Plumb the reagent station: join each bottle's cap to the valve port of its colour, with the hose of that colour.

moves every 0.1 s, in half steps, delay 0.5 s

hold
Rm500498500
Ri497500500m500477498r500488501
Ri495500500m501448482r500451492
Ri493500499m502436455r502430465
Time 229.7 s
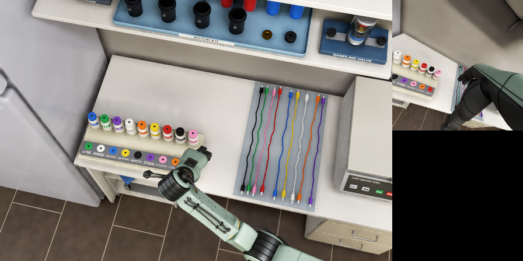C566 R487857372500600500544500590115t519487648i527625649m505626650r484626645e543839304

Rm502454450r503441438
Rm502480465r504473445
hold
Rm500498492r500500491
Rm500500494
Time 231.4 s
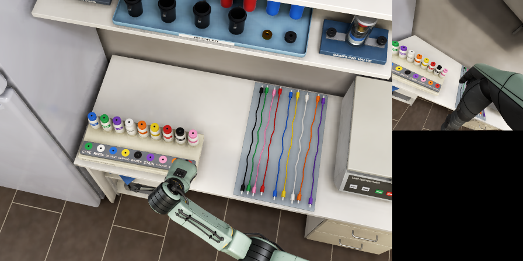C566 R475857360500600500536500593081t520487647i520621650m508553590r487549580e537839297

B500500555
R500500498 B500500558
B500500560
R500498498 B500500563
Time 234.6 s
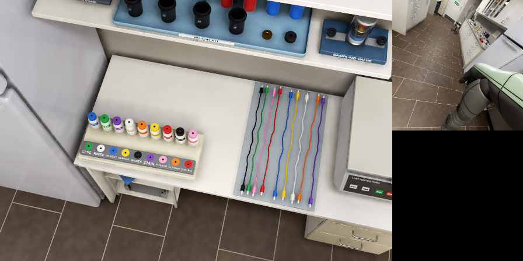C566 R463857138500600500417500556081t520487647i520621650m508553590r487549580e538839184

B520500500
B532500500
B542500500
B549500499
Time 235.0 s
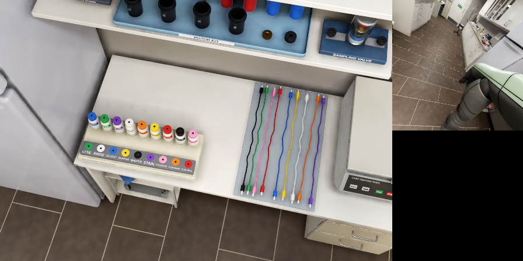C566 R465857135500600500416500554081t520487647i520621650m508553590r487549580e539839183

B554500499
B556500500
B554500500
B550500500
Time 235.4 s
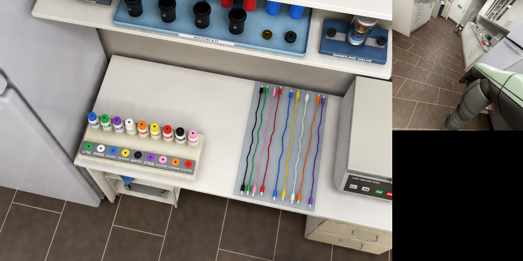C566 R455857142500600500416499554081t520487647i520621650m508553590r487549580e529839190

B544500500
B536500500
B526500500
B514500500
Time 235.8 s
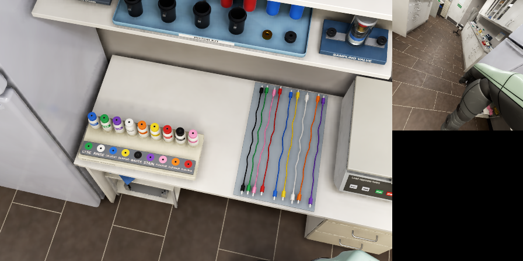C566 R434857155500600500416500554081t520487647i520621650m508553590r487549580e508839203

B504500499
B500500494
B501500487
B503500480
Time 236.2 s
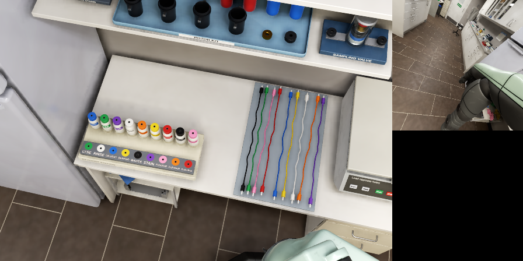C566 R420857164500600500416500554081t520487647i520621650m508553590r487549580e494839212

B504500474
R495500505 B505500468
B506500462
B507500456
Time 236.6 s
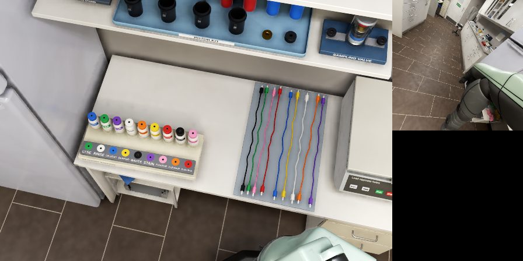C566 R418856167500600500417499556081t520487647i520621650m508553590r487549580e492839213

R500500502 B507500451
B508500447
B509499443
B509499440
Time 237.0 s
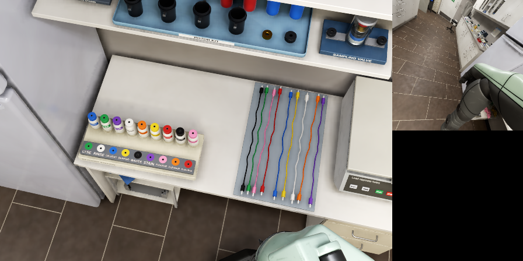C566 R406857183500600500423500563081t520487647i520621650m508553590r487549580e485839222

R502498502 B509499437
R502498502 B510499435
B511499433
R500500502 B511499433
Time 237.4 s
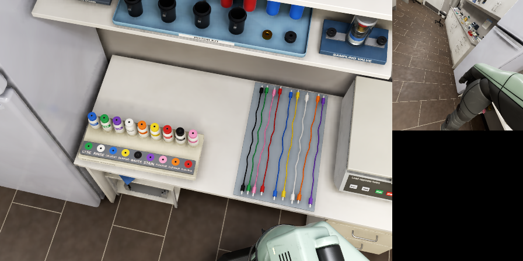C566 R391857211500600500434500575081t520487647i520621650m508553590r487549580e476839237

B510499432
B510499433
B510499434
B510499436
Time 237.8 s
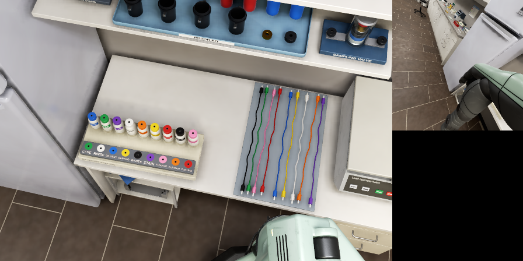C566 R380857250500600500450500587081t520487647i520621650m508553590r487549580e467839258

B509499438
B509499441
B509499445
B508499448
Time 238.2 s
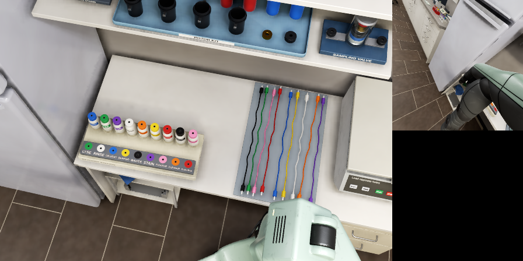C566 R376857291500600500469500595081t520487647i520621650m508553590r487549580e463839281

B507499453
R500500498 B506499458
B506499464
B505500469
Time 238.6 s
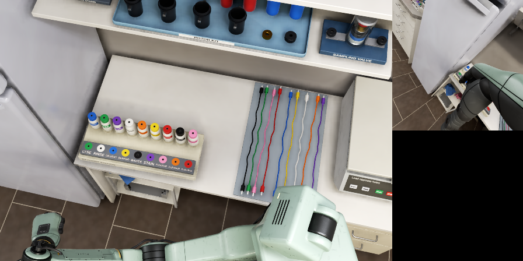C566 R379857328500600500487500599081t520487647i520621650m508553590r487549580e464839302

R500500498 B503500476
B502500482
R499498496 B502500488
hold
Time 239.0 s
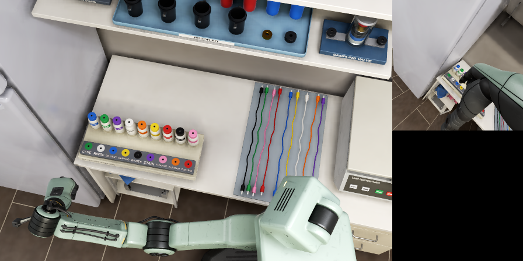C566 R386857353500600500500500600081t520487647i520621650m508553590r487549580e466839316

hold
hold
R516502503501502506500t500501500i500499500
R535506509503504515500t500504501i500496500
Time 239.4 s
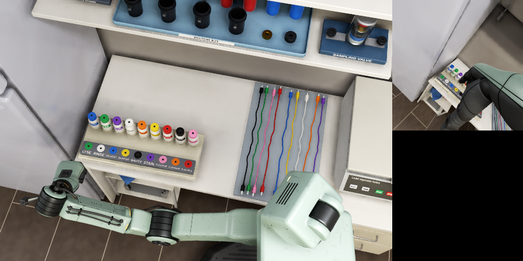C566 R390857364500600500506500600081t520487647i520621650m508553590r487549580e468839322

R554512517504508521500t500508501i500494500
R566514519503510525500t500510501i500494499
R573516521503510525500t500511500
R585520523505512525500t500510500
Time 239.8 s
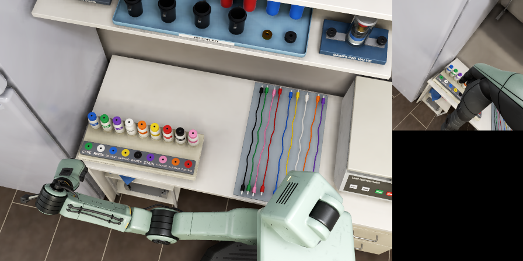C566 R391857364498600500507500600080t520487648i520619650m508553590r487549580e469841323

R599524527505514525500t500510500i500498499
R604526531504516521500t500509499i500494500
R610526534502518519500t500510493i499490495
R608526533501520515500t501511486i500489490
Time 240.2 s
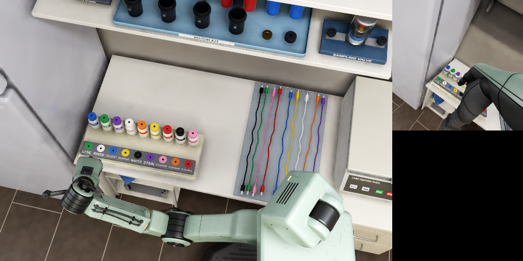C566 R404859368480598504513499599063t520499649i520608651m508553590r487549580e482857323

R608526533502520513500t501510484i501491485
R606526531502522511500t501506488i502492485
R606526531502522509500t501506493i502492490
R606526533501524506500t501508497i502491496
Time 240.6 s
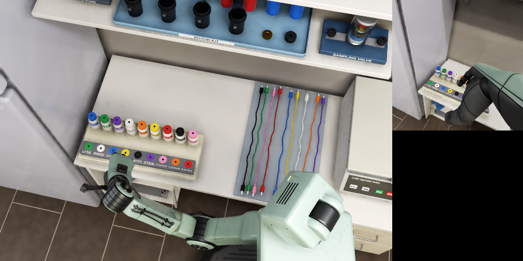C566 R426864375463592510525499597047t520511647i520602649m508553590r487549580e503873324

R605526537501524506500t501510498i502490499
R598524542501526504500t500508499i500495500
R590520550500528502500i500495500
R582518561500530502500t501500500
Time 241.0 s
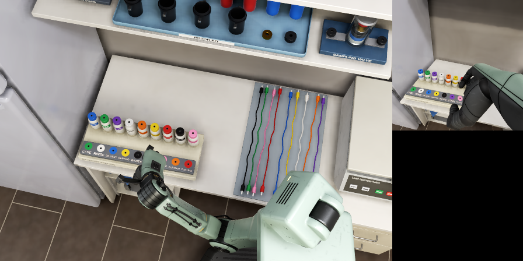C566 R449870382457588517539501592029t521522630i522589631m508553590r487549580e522882322

R576518570500532502500t500499500
R571516573500534502500t500501500
R571514573500534500500t500501499i500498499m500500499
R571514573502532500500t500506498i501493497m500500497r500500497
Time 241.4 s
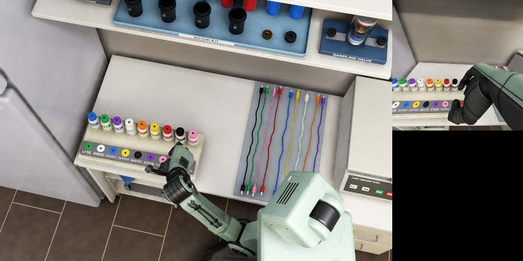C566 R471874392457586525556504583015t522532629i523580631m508553590r487549580e535886321

R571514575502532500500t500501500i500499500m500500501r500499500
R569514575500532500500i500502501m500500501r500500501
R569514577500532500500
R569514577500532500500
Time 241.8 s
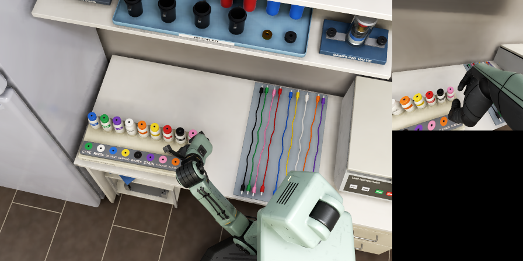C566 R487878407462586534574506567013t522533628i523578630m508553590r487549580e538886324

R571512575500532500500
R571512575498530500500
R571512577498530500500
R568512579498528498500
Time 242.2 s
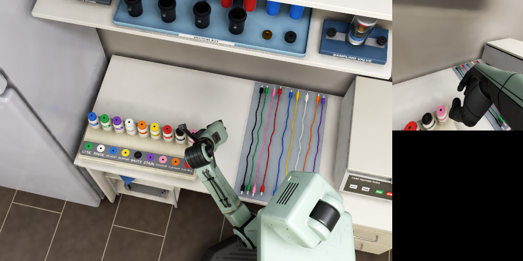C566 R503881424470585542587507548012t522534628i524577630m508552589r487548580e538885330

R569514577496528497500
R571514577496528497500
R571512577496526497500
R570510579492524498500
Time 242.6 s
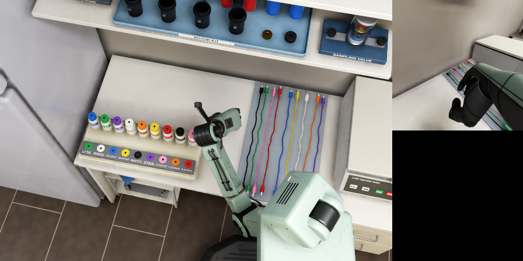C566 R519884440479586547596509527012t522534628i524578630m508552589r487549580e538883340

R570510579490524498500
R569510577489524496500
R567510574487522495500
R558508566485518495500
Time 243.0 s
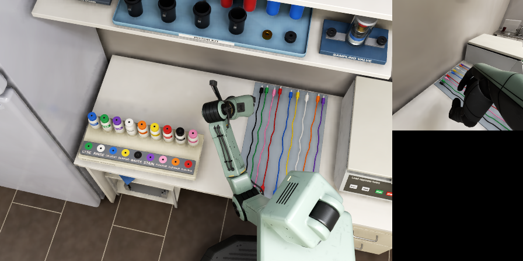C566 R535887457490588547599508507012t522534628i524578630m508552589r487549580e538877353

R548506558485514495500
R541504551484512497500
R531502539488510498500
R521502527490506498500
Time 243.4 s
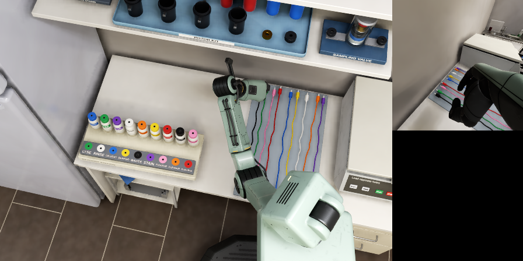C566 R551890473499592540599506489012t522534628i524578630m508552589r487549580e539867371

R512500513
hold
hold
hold
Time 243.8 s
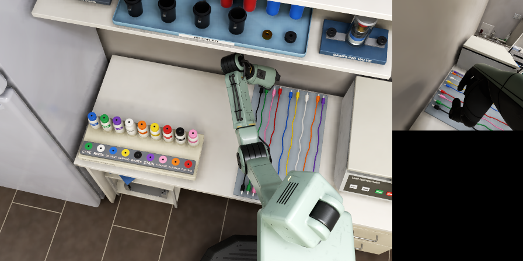C566 R560892484505596529598501479012t522534628i524578630m508552589r487549580e541854386

R500502500
R500508500e498506500
R500518500e500518500
R500530500e500532502
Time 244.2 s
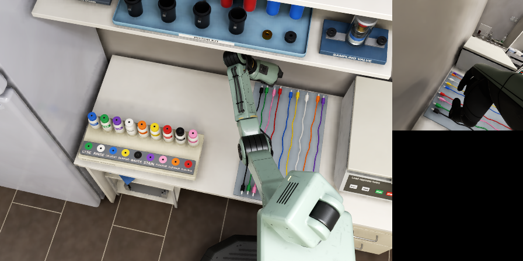C566 R562892485506596527598501478012t522534628i524578630m508552589r487549580e541851389

R500540500e500540500
R500548500e500542500
R500550500e498542500
R500546500e500542500
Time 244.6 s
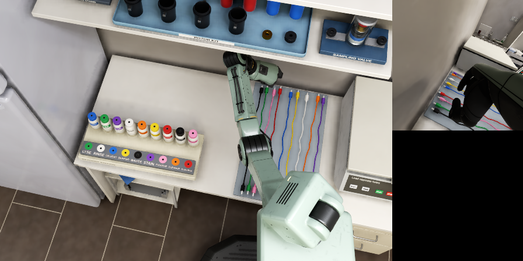C566 R562894485506596527598500478012t522534628i524578630m508552589r487549580e541852388

R500540500e500540500
R500536500e500538500
R500538500e500538500
R500536500e500538500
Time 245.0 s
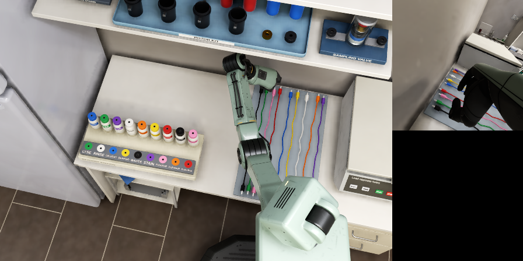C566 R562904485506596527598500478012t522534628i524578630m508552589r487549580e541862388

R500538498e500540500
R500538500e500540500
R500540500e500540500
R500538500e500538500
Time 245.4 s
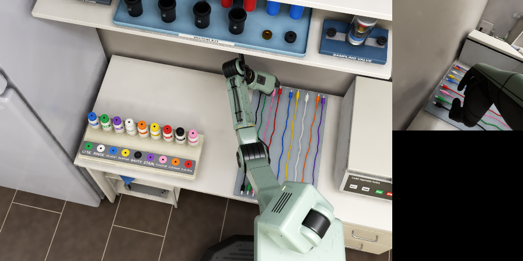C566 R562913485506596527598500478012t522534628i524578630m508552589r487549580e541870388

R500538500e500538500
R500538500e500538500
R500538500e500538500
R500536500e500538500
